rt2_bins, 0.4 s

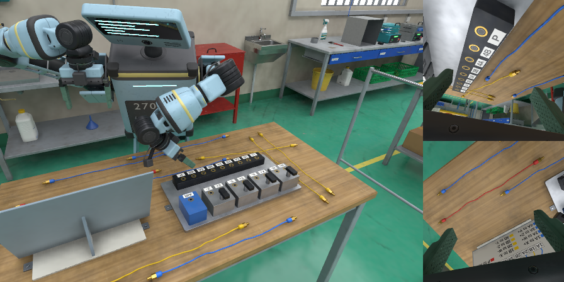R 387 -195 333, 0 0 -100, 0 100 0, 110. L 395 93 119, -34 55 -76, -85 -53 0, 110. Base. Camera 1215 57 696, -84 15 -52, 15 99 4

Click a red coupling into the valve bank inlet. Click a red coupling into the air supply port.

0 128 128 128 128 128 128 0 128 128 128 128 128 128 0 147 107 115
